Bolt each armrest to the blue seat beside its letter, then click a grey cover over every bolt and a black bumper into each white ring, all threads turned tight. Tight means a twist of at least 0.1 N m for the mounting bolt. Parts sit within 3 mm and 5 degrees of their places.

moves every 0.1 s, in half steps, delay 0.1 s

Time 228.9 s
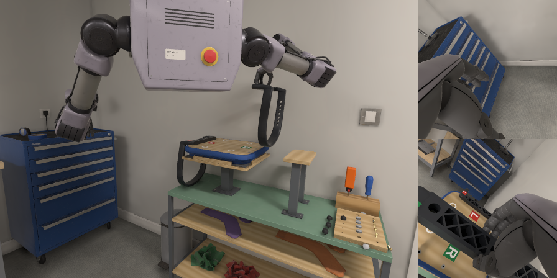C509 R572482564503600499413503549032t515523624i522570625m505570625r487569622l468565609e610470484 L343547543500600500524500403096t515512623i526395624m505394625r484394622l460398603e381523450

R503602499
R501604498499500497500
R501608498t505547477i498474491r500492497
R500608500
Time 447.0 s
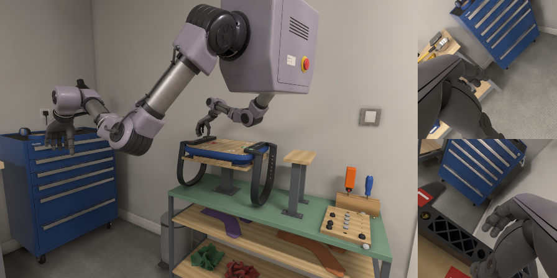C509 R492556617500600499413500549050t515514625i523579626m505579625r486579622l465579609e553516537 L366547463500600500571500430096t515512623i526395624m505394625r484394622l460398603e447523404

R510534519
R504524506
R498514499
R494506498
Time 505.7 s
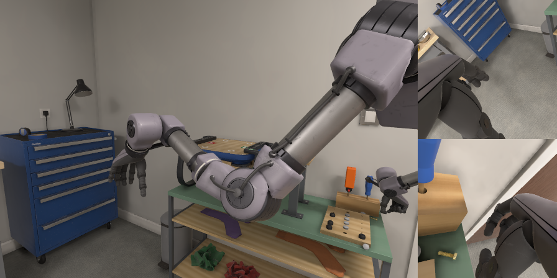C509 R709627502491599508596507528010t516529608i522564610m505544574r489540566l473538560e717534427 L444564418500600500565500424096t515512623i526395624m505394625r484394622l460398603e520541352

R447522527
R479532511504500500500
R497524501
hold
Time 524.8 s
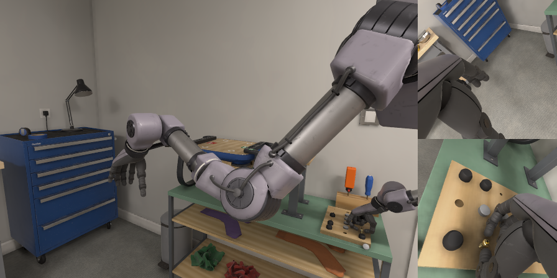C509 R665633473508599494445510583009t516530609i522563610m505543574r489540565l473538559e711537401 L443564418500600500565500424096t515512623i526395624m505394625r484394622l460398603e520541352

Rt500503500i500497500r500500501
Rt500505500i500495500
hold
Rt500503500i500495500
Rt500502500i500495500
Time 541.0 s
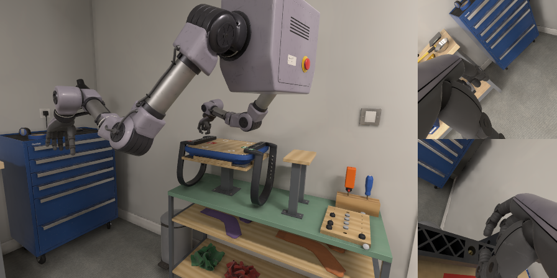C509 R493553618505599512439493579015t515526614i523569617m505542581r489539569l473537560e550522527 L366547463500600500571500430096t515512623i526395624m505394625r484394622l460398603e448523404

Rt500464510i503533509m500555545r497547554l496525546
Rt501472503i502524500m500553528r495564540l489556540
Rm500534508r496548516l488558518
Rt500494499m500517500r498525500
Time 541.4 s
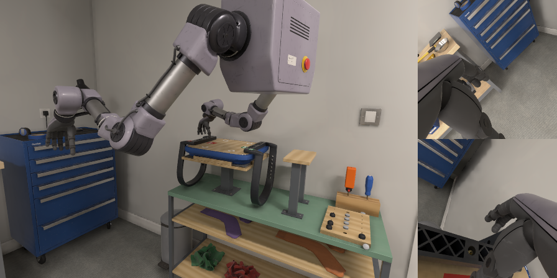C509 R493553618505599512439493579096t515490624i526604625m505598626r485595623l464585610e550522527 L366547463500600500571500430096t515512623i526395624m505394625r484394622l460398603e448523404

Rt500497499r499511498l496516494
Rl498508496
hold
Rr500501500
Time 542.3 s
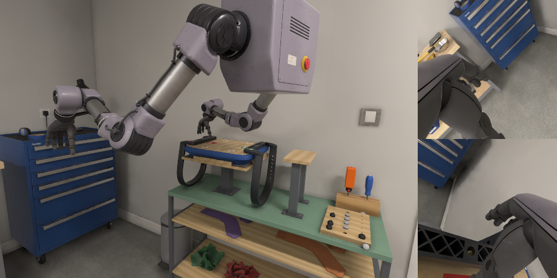C509 R494551618505599512439493579096t515488623i526605624m505607626r484606622l460602603e550519527 L366544463500600500571500430096t515512623i526395624m505394625r484394622l460398603e447520404

R500452500e499454502 L500450500e498454499
R502454501e499456502 L500454500e498456499
R500464500e500458500 L500464500e502458501
R500480500e501472498 L500482500e502474501
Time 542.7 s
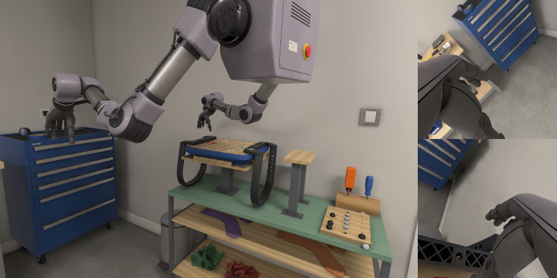C509 R494540618505599512439493579096t515488623i526605624m505607626r484606622l460602603e550509527 L366534463500600500571500430096t515512623i526395624m505394625r484394622l460398603e447511404

hold
hold
R500500500
hold
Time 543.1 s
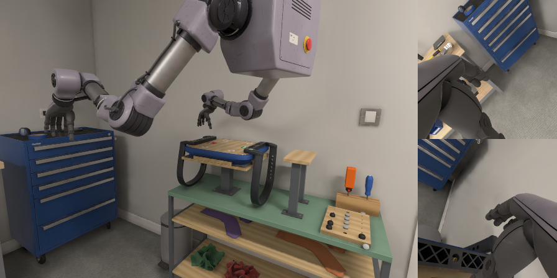C509 R494539618505599512439493579096t515488623i526605624m505607626r484606622l460602603e550508527 L366533463500600500571500430096t515512623i526395624m505394625r484394622l460398603e448509404

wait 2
B495501496
B484505487
B471509476
B459513465
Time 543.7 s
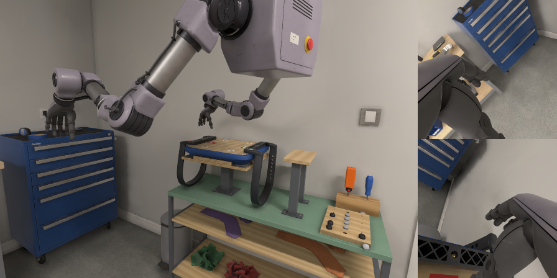C509 R500539616505599512440493580096t515488623i526605624m505607626r484606622l460602603e556508522 L369533464500600500569500428096t515512623i526395624m505394625r484394622l460398603e449509402

B449517456
B442520451
B440520450
B442520451
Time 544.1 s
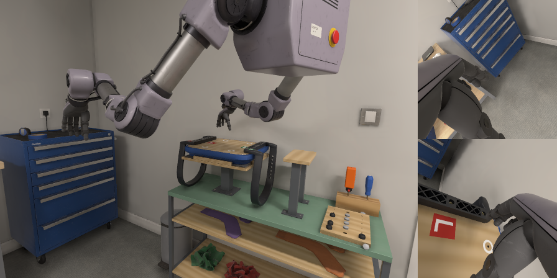C509 R533539599506599511451493587096t515488623i526605624m505607626r484606622l460602603e578508498 L384533466500600500560500420096t515512623i526395624m505394625r484394622l460398603e456509394

L499498502 B448518454
B457515462
B468510472
B481506484
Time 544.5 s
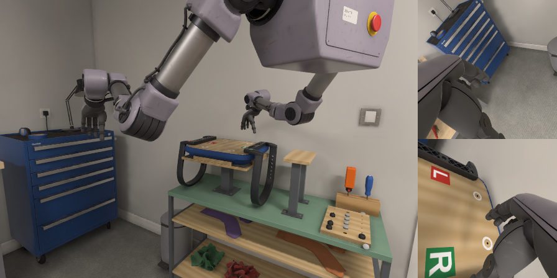C509 R564539579508599510462493592096t515488623i526605624m505607626r484606622l460602603e594508475 L399533466500600500549500413096t515512623i526395624m505394625r484394622l460398603e461509386

hold
hold
hold
hold
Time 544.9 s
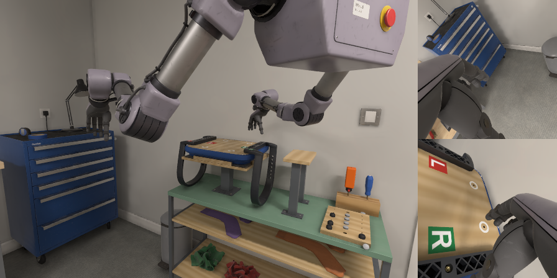C509 R567539577508599510464493593096t515488623i526605624m505607626r484606622l460602603e595508473 L401533466500600500547501412096t515512623i526395624m505394625r484394622l460398603e461509385

hold
hold
hold
R517504494500504500500t500505502i500497501m500499500r500499500
R537508488499508502500t500510502i499493501m500496500r500496500l501497502
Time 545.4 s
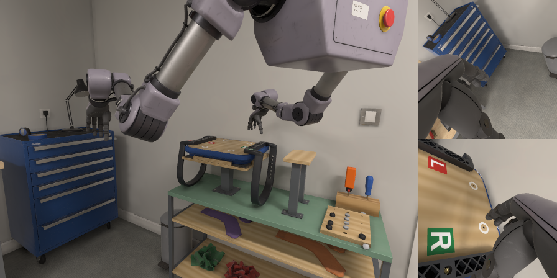C509 R568539577508599510464493593096t515488623i526605624m505607626r484606622l460602603e596508473 L401533466500600500547500412096t515512623i526395624m505394625r484394622l460398603e461509385

R564514480499514502500t500512502i499490501m500492500r501492500l501495503
R581514473499520504500t500512500i499490500m500490500r501490500l502492504
R595516466499522504500t500510500i499490500m500489500r501490500l502492504
R600516464499522504500t500509500i499490500m500489500r501490500l502491503
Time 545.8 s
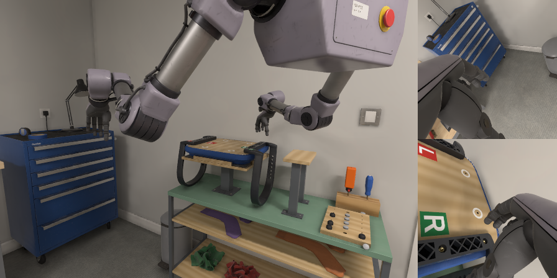C509 R582542572507599509476493597078t516502625i525593626m505597626r485597622l462595607e609514467 L401533466500600500547500412096t515512623i526395624m505394625r484394622l460398603e461509385

R598516463499524504500t499505500i499491500m500489500r501489500l502491502
R602516462499524504500t499505500i500496500m500494500r500495500l502492501
R600516464499524502500i500497500m500495500r500495500
R602516462499524502500t500500499i500499500m500500499r500496500
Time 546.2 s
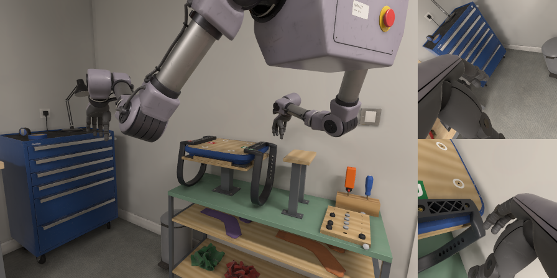C509 R603545564506600507492494600061t515509625i524584626m505586626r486586622l464584609e629515459 L401533466500600500547500412096t515512623i526395624m505394625r484394622l460398603e461509385

R601516462499524502500t501502500i500498500m500499500
R601516460497522501500t500501500i500499500m500498500
R601518460497524501500t500503500i500498500m500498500
R600518464497524501500t500504500i500498500m500498500
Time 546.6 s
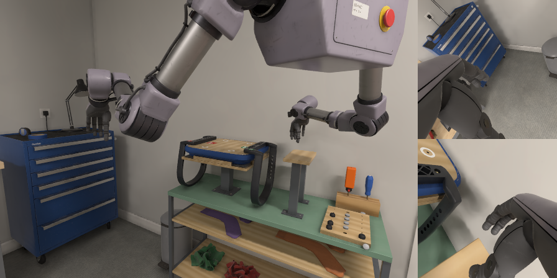C509 R625549556505600505510495599057t515511625i524582626m505584625r486583622l464583609e651510452 L401533466500600500547500412096t515512623i526395624m505394625r484394622l460398603e461509385

R598520463496524500500t500501500i500499500
R597520465496522500500t500499500i500501500
R597526465497522501500
R599530465497524503500
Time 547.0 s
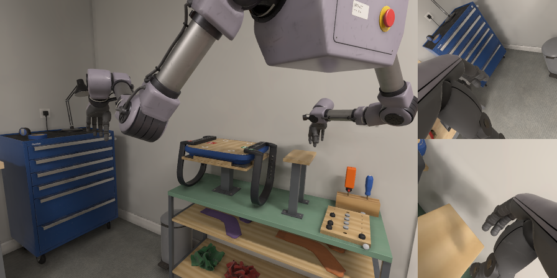C509 R646553548505600502527497596055t515513625i524581626m505583625r486582622l464583609e669497447 L401533466500600500547500412096t515512623i526395624m505394625r484394622l460398603e461509385

R598534469497524503500t500499500
R597536475497522501500
R598538480499520502500
R600538485501518503500
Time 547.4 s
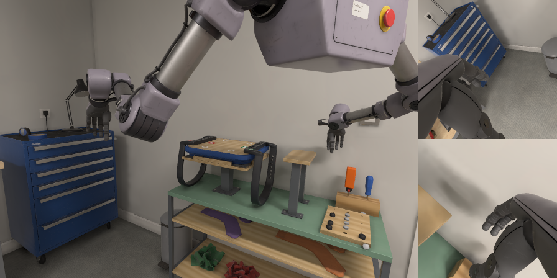C509 R666561542503600499543500591056t515512624i524582626m505583625r486582622l464583609e678487444 L401533466500600500547500412096t515512623i526395624m505394625r484394622l460398603e461509385

R597540493503516503500
R584542498503514503500
R552546499
R520544499
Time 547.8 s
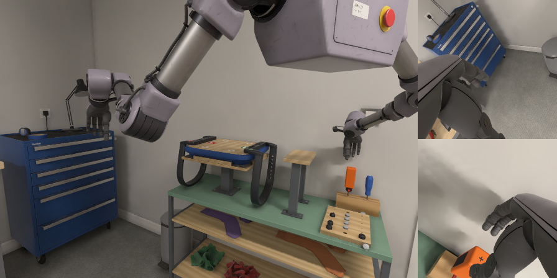C509 R686569541500600500552500585056t515512624i524582626m505583625r486582622l464583609e677489444 L401533466500600500547500412096t515512623i526395624m505394625r484394622l460398603e461509385

R500528500
hold
hold
hold
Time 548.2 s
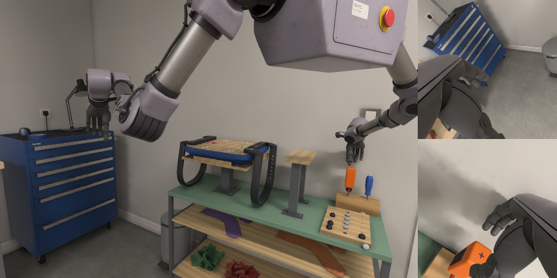C509 R686574541501600500552499585056t515512624i524582626m505583625r486582622l464583609e674493444 L401533466500600500547500412096t515512623i526395624m505394625r484394622l460398603e461509385

hold
hold
R499514497
R500530496499500502500
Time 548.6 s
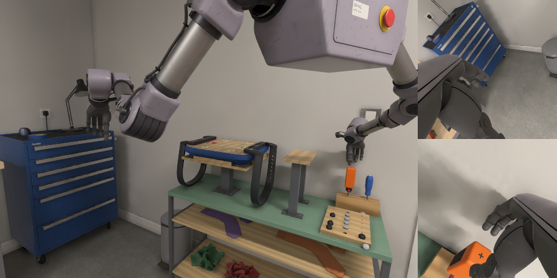C509 R686575541501600500552499585056t515512624i524582626m505583625r486582622l464583609e673494444 L401533466500600500547500412096t515512623i526395624m505394625r484394622l460398603e461509385

R501552496
R503566499
R501568498
R498562499
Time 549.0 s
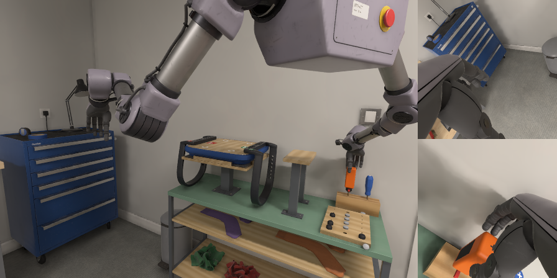C509 R687588540500600500552500585056t515512624i524582626m505583625r486582622l464583609e663503446 L401533466500600500547500412096t515512623i526395624m505394625r484394622l460398603e461509385

R500546500
R500532500
R500518500
hold
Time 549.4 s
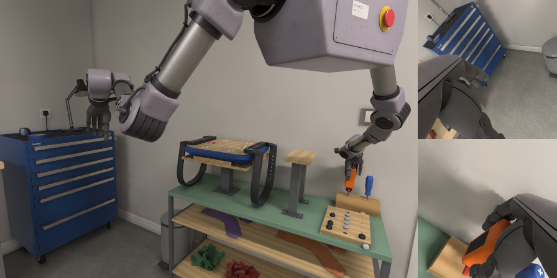C509 R686595540500600500552500585056t515512624i524582626m505583625r486582622l464583609e656507450 L401533466500600500547500412096t515512623i526395624m505394625r484394622l460398603e461509385

hold
Rt500502500i500498500m500498500r500498500l500498500
Rt500505500i500495500m500495500r500495500l501495500
Rm500495500l501495500
Rt500504500i500495500m500495500r500495500l501495500
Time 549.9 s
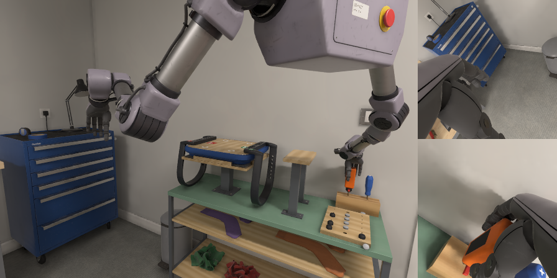C509 R686595540500600500552500585050t515514625i523579626m505579625r486579622l465580609e656507450 L401533466500600500547500412096t515512623i526395624m505394625r484394622l460398603e461509385

Rt500504500i499494500m500495500r500495500l501495500
Rt500504500i499494500m500495500r500495500l501495500
Rt500504500i500499500m500495500r500495500l501495500
Rt500499500m500495500r500495500l501495500
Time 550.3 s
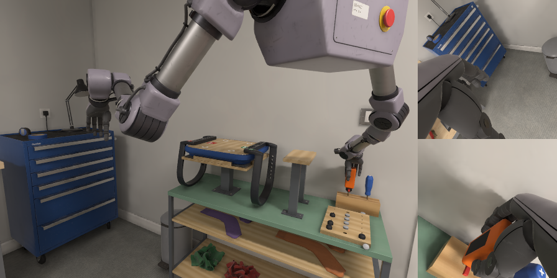C509 R686595540500600500552500585040t515518625i523573626m505574626r487574622l466573609e656507450 L401533466500600500547500412096t515512623i526395624m505394625r484394622l460398603e461509385

Rt501509498i499494498m500498499r500499500l501495500
Rt502529492i499483496m500493497r500496499
Rt504545482i498475492m500489495r500494498
Rt505547479i498473491m500486495r501493498
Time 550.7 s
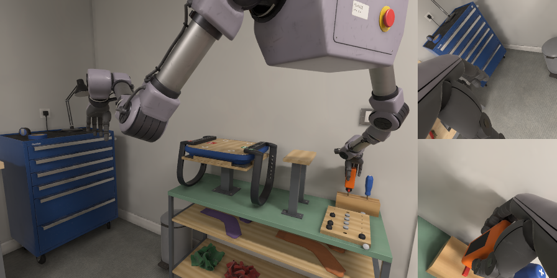C509 R686595540500600500552500585036t515521624i523572625m505572625r487572622l468568609e656507450 L401533466500600500547500412096t515512623i526395624m505394625r484394622l460398603e461509385

Rt506547479i498472491m500485496l500499500
Rl500498500
Rm500485495
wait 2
R500482500499502502500
R502458501
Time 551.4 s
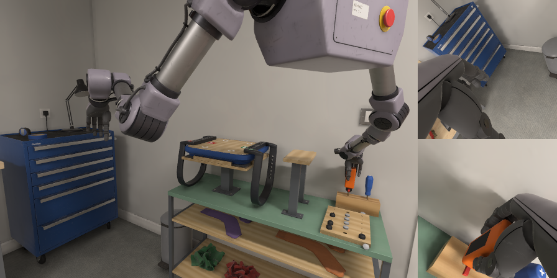C509 R686595540500600500553500585036t515521624i523572625m505572625r487572622l468566609e657507449 L401533466500600500547500412096t515512623i526395624m505394625r484394622l460398603e461509385

R504426501
R502402501
R491392501501496498500
R475394503500494496500
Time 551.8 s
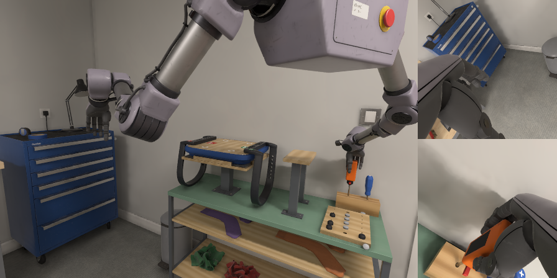C509 R687579540500600500553500585036t515521624i523572625m505572625r487572622l468566609e673494443 L401533466500600500547500412096t515512623i526395624m505394625r484394622l460398603e461509385

R447406505499490491500
R422418508499484485500
R410424512501480481500
R411424519503478480500
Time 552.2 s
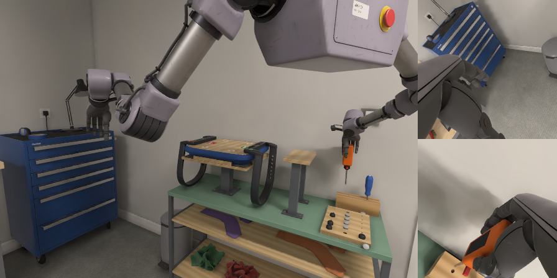C509 R675561541508600501545496589036t515521624i523572625m505572625r487572622l468566609e681483444 L401533466500600500547500412096t515512623i526395624m505394625r484394622l460398603e461509385

R416422528507476481500
R424422535506476483500
R427420538506476483500
R427418540508476486500
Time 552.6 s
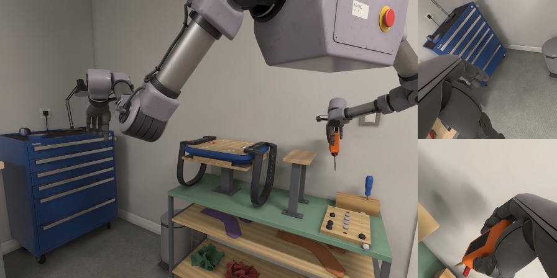C509 R658544547521597508528486595036t515521624i523572625m505572625r487572622l468566609e677486448 L401533466500600500547500412096t515512623i526395624m505394625r484394622l460398603e461509385

R427422538509476488500
R426426536508474490500
R419428531505474491500
R413432524502474494500
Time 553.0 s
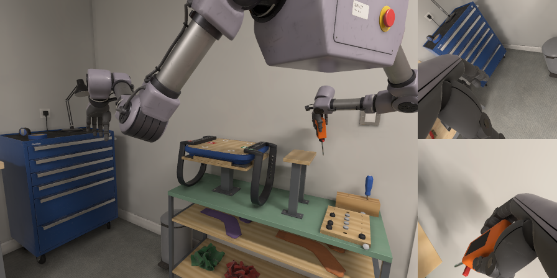C509 R643528555527595518509479597036t515521624i523572625m505572625r487572622l468566609e668495453 L401533466500600500547500412096t515512623i526395624m505394625r484394622l460398603e461509385

R406442515501474498500
R400448509499474502500
R397458501494474504500
R396466496492474505500
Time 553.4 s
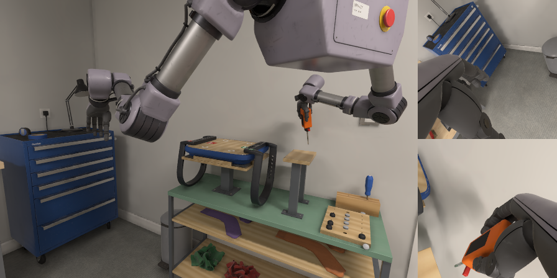C509 R622517558523595522491479597036t515521624i523572625m505572625r487572622l468566609e651506459 L401533466500600500547500412096t515512623i526395624m505394625r484394622l460398603e461509385

R394470491491474507500
R390472490490474509500
R391476488488474508500
R392478486488474508500
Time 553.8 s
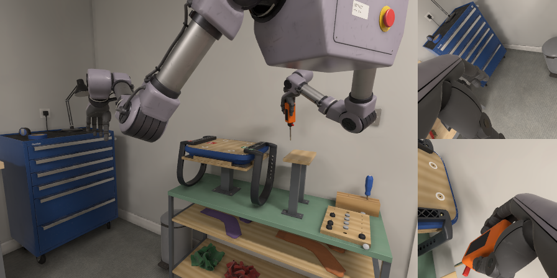C509 R600511555514597519473485595036t515521624i523572625m505572625r487572622l468566609e628513464 L401533466500600500547500412096t515512623i526395624m505394625r484394622l460398603e461509385

R392484484486474508500
R392488484486474508500
R390494485486474509500
R391500483484474509500
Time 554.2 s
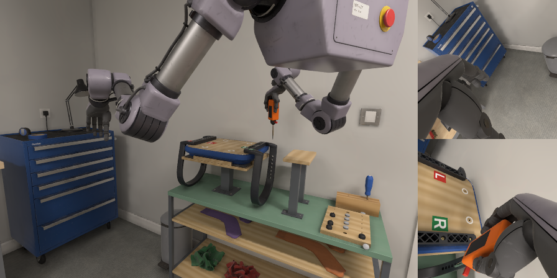C509 R576508552506599512456492589036t515521624i523572625m505572625r487572622l468566609e604513468 L401533466500600500547500412096t515512623i526395624m505394625r484394622l460398603e461509385

R397510484484476507500
R405518485487478506500
R433528489492484505500
R468530494495492502500
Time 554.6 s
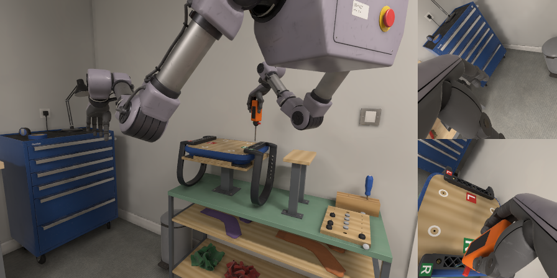C509 R555511548500600502442499581036t515521624i523572625m505572625r487572622l468566609e589511467 L401533466500600500547500412096t515512623i526395624m505394625r484394622l460398603e461509385

R491522496
R498508499
R499498502502500501500
hold
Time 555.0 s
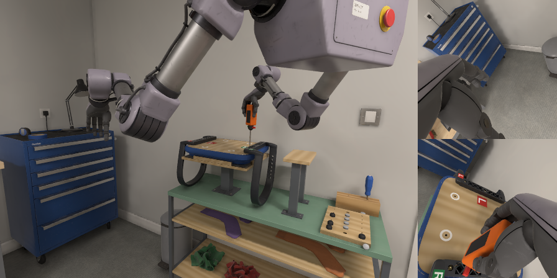C509 R553515547500600500440500580036t515521624i523572625m505572625r487572622l468566609e588512465 L401533466500600500547500412096t515512623i526395624m505394625r484394622l460398603e461509385

hold
hold
R500506496498500499500
R498514493496500499500
R498516495496500499500
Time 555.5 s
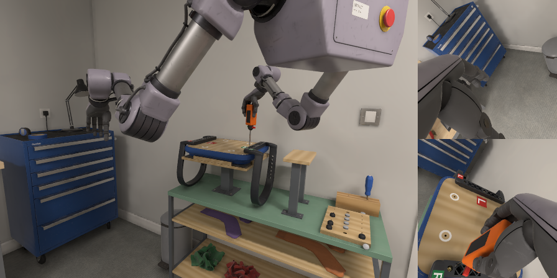C509 R553516546500600500440500580036t515521624i523572625m505572625r487572622l468566609e588512465 L401533466500600500547500412096t515512623i526395624m505394625r484394622l460398603e461509385

R498512499
R500506500
hold
Rt507547478
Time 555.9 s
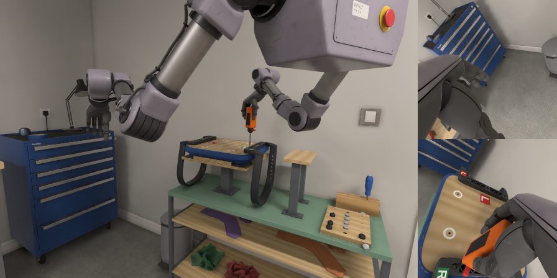C509 R552519546500600498440501580036t515521624i523572625m505572625r487572622l468566609e588513464 L401533466500600500547500412096t515512623i526395624m505394625r484394622l460398603e461509385

hold
hold
hold
R499496502
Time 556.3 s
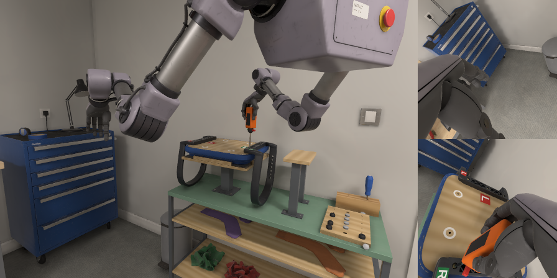C509 R552519546500600499440501580036t515522624i523572625m505572625r487572622l468566609e588513464 L401533466500600500547500412096t515512623i526395624m505394625r484394622l460398603e461509385

hold
hold
hold
R499502502
R499506502
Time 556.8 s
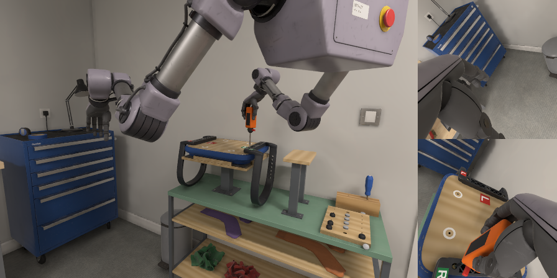C509 R552519546500600499440501580036t515522624i523572625m505572625r487572622l468566609e588513464 L401533466500600500547500412096t515512623i526395624m505394625r484394622l460398603e461509385

R500510500
R500510500
R500512500
R501514498
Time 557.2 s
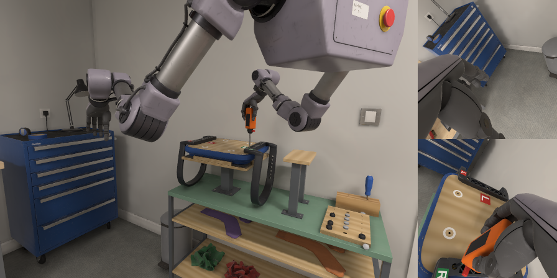C509 R552520547500600499440501580035t515522624i523572625m505572625r487572622l468566609e588513463 L401533466500600500547500412096t515512623i526395624m505394625r484394622l460398603e461509385

R501512496
hold
hold
R501512498500502500500
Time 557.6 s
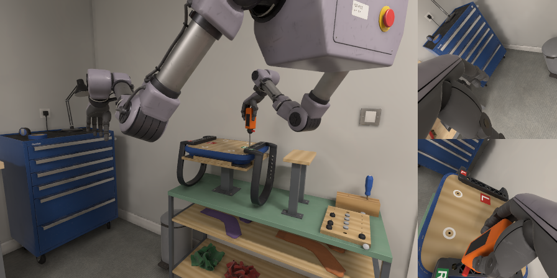C509 R552520546500600499440501580035t515522624i523572625m505572625r487572622l468566609e588513463 L401533466500600500547500412096t515512623i526395624m505394625r484394622l460398603e461509385

hold
R501510496
hold
hold
